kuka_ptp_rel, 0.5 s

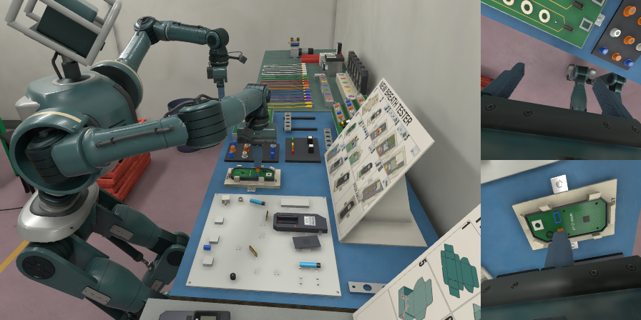R joints 101 6 -103 76 -76 82 -12, 484 25 48, -1 -1 -100, -98 18 0, 0. L joints -26 117 34 112 114 -86 35, 388 343 146, 0 0 -100, 0 -100 0, 110. Torso joints 270. Base. Camera 403 -881 567, 3 87 -49, 100 -6 -5

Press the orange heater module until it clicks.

R: PTP_REL {A1 -2.08, A2 -0.16, A3 -1.24, A4 -0.08, A5 -1.52, A6 -2.04, A7 0.11}
R: GRIP(0.4)
L: PTP_REL {A1 -0.42, A2 0.29, A3 0.04, A4 -0.41, A5 0.11, A6 0.18, A7 -0.24}
